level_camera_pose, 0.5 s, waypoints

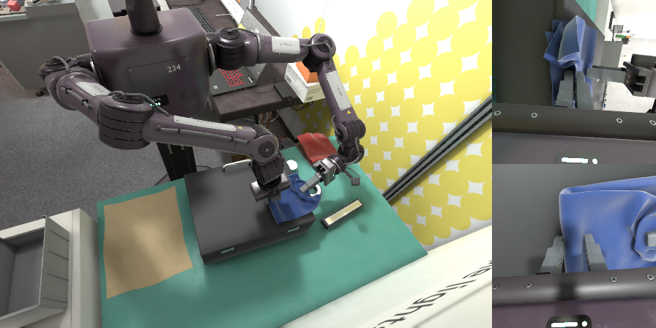R 123 706 364, 19 98 8, 91 -21 36, 27. L 236 705 399, -77 37 -53, -35 -93 -14, 3. Base. Camera 848, 5 82 58, 100 -6 0
R531676341519598508591479536027 L559676350423537447465407486003 B500500500

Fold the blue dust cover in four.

R530677341516598507592482536010 L559676350423537447465407486000
